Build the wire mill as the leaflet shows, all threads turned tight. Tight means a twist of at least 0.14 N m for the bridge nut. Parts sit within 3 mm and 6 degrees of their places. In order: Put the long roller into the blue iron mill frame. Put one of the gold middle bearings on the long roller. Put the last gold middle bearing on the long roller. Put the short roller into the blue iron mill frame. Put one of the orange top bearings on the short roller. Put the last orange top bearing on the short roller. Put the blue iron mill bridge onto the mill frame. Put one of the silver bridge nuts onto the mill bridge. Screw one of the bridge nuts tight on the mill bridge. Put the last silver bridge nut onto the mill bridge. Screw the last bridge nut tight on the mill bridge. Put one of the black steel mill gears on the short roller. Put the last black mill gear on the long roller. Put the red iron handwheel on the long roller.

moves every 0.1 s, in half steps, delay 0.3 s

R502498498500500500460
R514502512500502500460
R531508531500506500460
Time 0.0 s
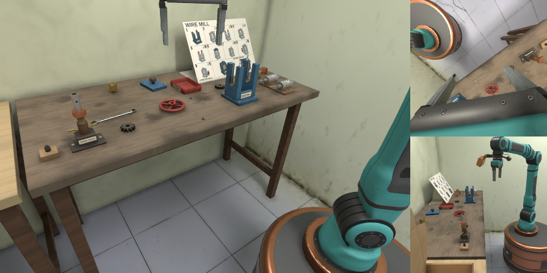C534 R497534392500600500402500482110

R553516561500514500477
R572522585500520500500
R586530602500524500500
R594536610502526500500
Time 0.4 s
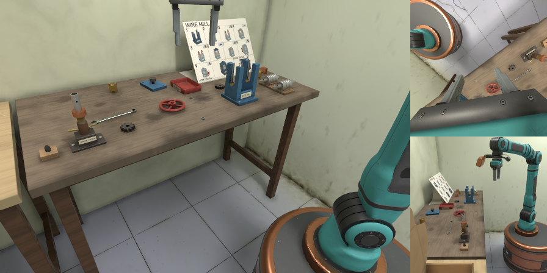C534 R500536396500600500401500485064

R598538616502528500500
R601540618502528500500
R601540620502530500500
R601540620502530500500
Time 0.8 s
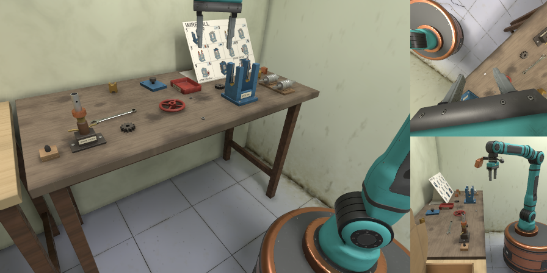C534 R514542414500600499400500499064

R601538620502530500500
R601540620502528500500
R601540620502528498500
R601540620502528498500
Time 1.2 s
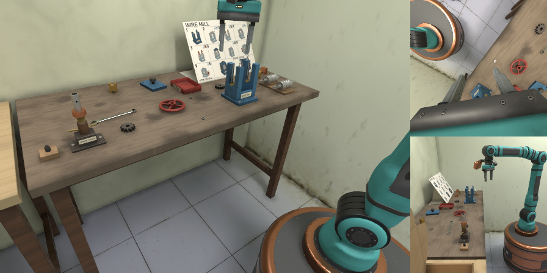C534 R529548433499600499401500516064

R601540620502530498500
R601542620502530500500
R601542620502530500500
R601544620502528498500
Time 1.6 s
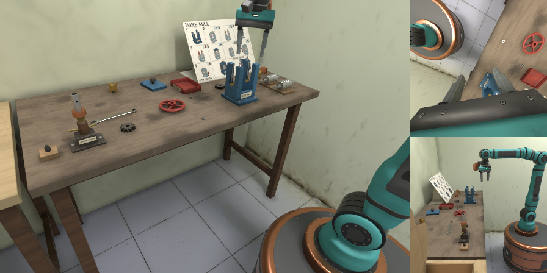C534 R545555453500600499405500531064

R601544620502528498500
R601544620502528498500
R599544620502530498500
R599546620502530498500
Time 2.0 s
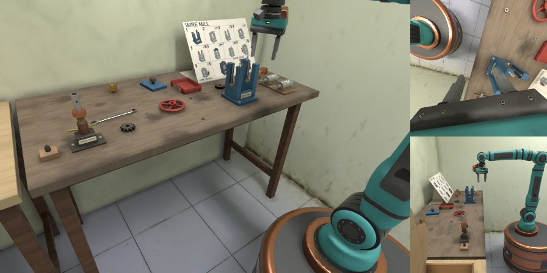C534 R561562472499600499411500546064

R599550620502530498500
R599552618502528498500
R599554618502528498500
R596556616502528498500
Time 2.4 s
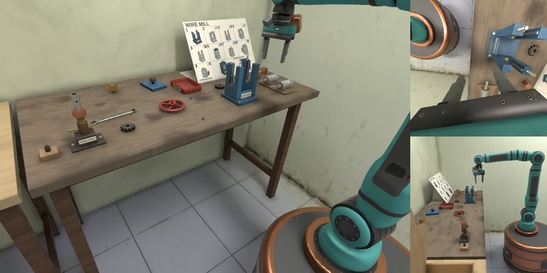C534 R576570491499600499420500560064

R592560612502528498500
R586564606502528498500
R576566592502524500500
R562566577502522500500
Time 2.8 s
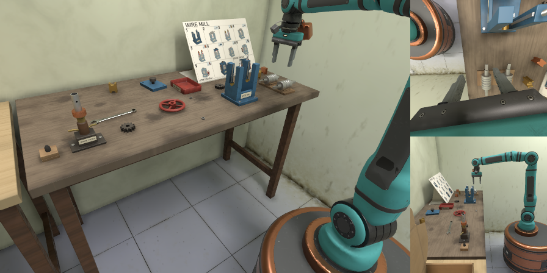C534 R591579510500600499431500572064

R543564553502516500500
R525562529
R512548512
hold
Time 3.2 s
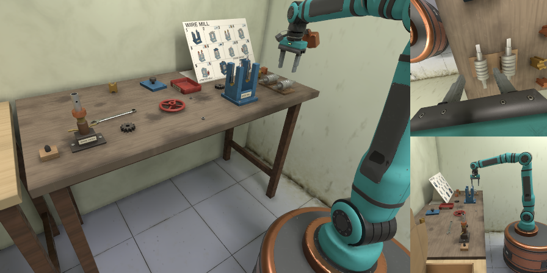C534 R602590524499600500441500580064

hold
R500500500
hold
hold
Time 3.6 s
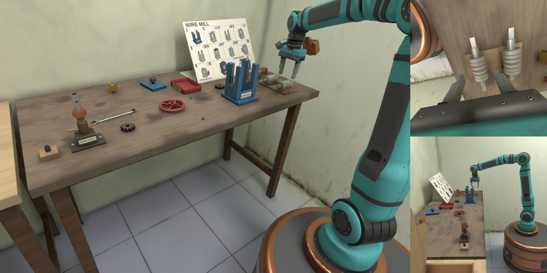C534 R604597525500600500442500582064

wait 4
R500496496
hold
hold
R500496498
hold
hold
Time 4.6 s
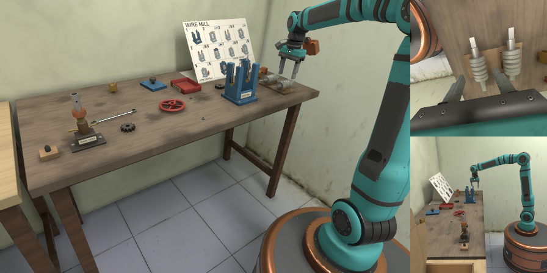C534 R604597525500600500442500581064

R500500498
R500516500500502498500
R502532502
R500548504
R502552502
R500548498
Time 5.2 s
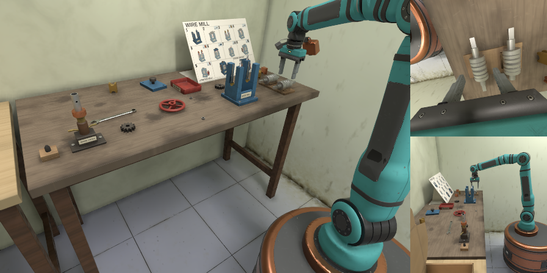C534 R604598525500600500442500582064

R500538498
R500524498
hold
hold
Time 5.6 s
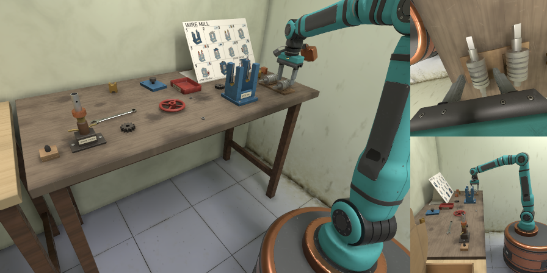C534 R604606526501600500443500582064

R502498498500500500460
R500498498500500500460
R500498498500500500460
R500498498500500500460
